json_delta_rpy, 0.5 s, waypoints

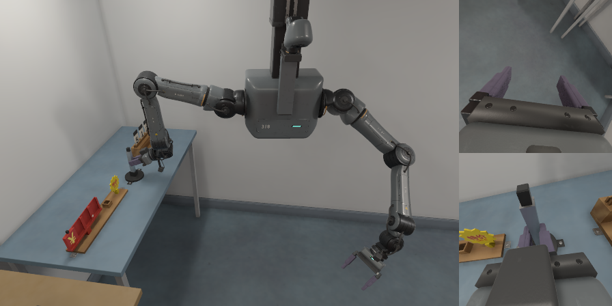R -18 -741 877, -11 -91 -41, -99 12 0, 19. L 477 282 640, 28 -65 -71, -81 -56 19, 94. Base. Camera 1242 -190 1718, -85 -3 -53, -3 100 -2

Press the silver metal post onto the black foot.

{"right": {"position": {"x": 0.1, "y": 0.0, "z": 0.0}, "rotation": {"roll": 0.0, "pitch": 0.0, "yaw": -0.5}, "grip": 0.34}, "left": {"position": {"x": 0.1, "y": -0.9, "z": -0.3}}, "base": {"forward": 0.1, "left": 0.1, "turn_left": 0.0}}
